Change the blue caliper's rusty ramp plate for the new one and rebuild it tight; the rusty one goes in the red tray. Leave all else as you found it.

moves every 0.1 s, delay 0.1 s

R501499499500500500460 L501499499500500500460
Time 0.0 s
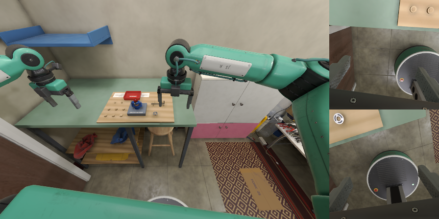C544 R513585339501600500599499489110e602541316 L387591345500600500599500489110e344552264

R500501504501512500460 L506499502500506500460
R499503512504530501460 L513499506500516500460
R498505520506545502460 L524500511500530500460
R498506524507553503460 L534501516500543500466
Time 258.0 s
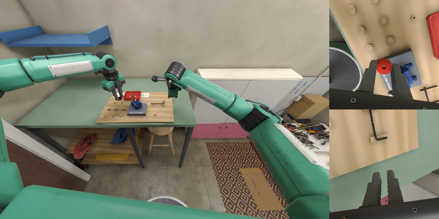C544 R512602384499587549499451587011e592584319 L440605380500600500536501593024e376539313

L548499506501459500500e534491524
L538501504501467500500e529493519
L524506501500477499500
L511507501500487499500
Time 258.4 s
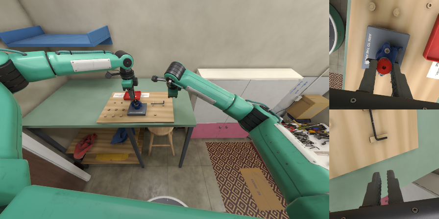C544 R511602384499587549499451587011e592584319 L456607382500600500489500599024e387536320

hold
hold
hold
hold
hold
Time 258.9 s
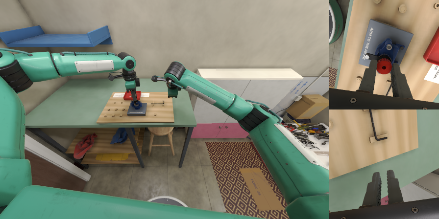C544 R511602384499587549498451587011e592584319 L456608382500600500485500599024e388536321

L500500499
L500501499
L500502498
L501503498
L501504499
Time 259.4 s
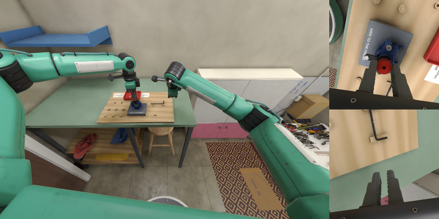C544 R511602384499587549498451587011e592584319 L456609382500600500485500599024e388537321

L501503499
L501501499
hold
hold
L501499498500524500504
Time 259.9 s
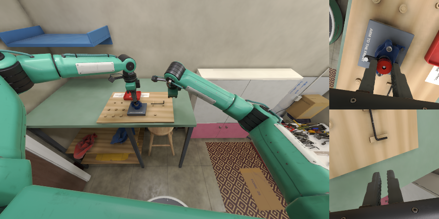C544 R511602384499587549498451587011e592584319 L456610382500600500485500599024e388537321

L501499499500549500500e501506502
L501499499500562500500
L501499499501563500500e501508503
L501499499500562500500
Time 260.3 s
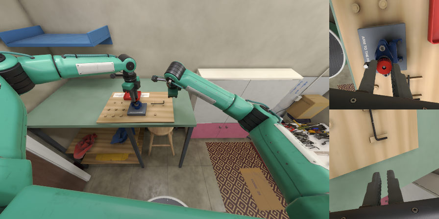C544 R512602384499587549498451587011e592584319 L456610382500600500550500587024e387540321

L501499499500562500500e501506502
L501499499500563500500
L501499499500563500500e501506502
L501499498500563500500
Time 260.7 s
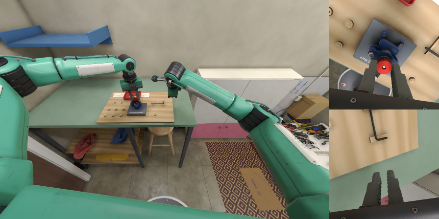C544 R511602384499587549498451587011e592584319 L456610382500600500599500515024e387542322

L501499498501562500500e501505502
L501499499500562500500
L501499499500562500500e502504502
L501499499500563500500
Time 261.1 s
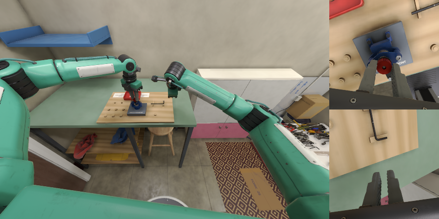C544 R511602384499587549498451587011e592584319 L456610382500600500574500433024e386544322

L501499499500563500500
L501499499500562500500e501506502
L501499499500562500500
L501499499500563500500e502504502
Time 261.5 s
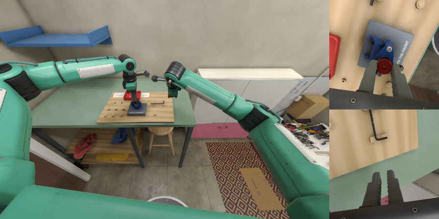C544 R511602384499587549498451587011e592584319 L456611382500600500494500400024e386546322

L501499499500563500500
L501500499500562500500e501504501
L501500499500562500500
L501500499500562500500e501503501
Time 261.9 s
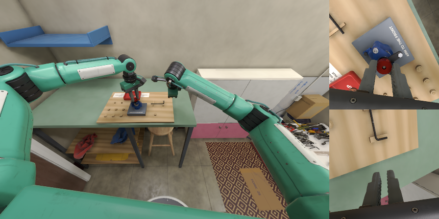C544 R512602384499587549498451587011e592584319 L456610382500600500418500443024e386548322

L501500499500563500500
L501500499500563500500e501503501
L501500499500559500500
L501499499500537500500
